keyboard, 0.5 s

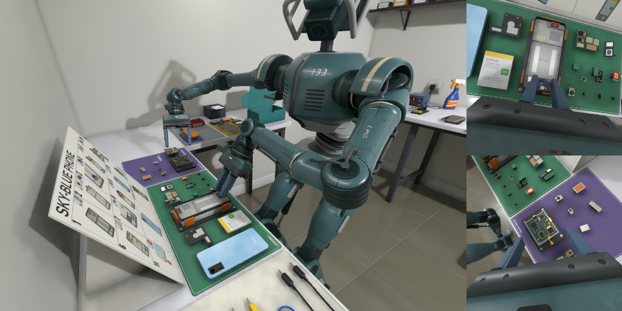R -241 370 868, 8 82 -57, -99 -1 -15, 83. L -47 405 572, -48 84 -26, -48 -1 87, 26. Base. Camera 454, -1 45 89, 100 2 0

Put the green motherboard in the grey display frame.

L> a64 r11 w9 k1 q1 j1 z49
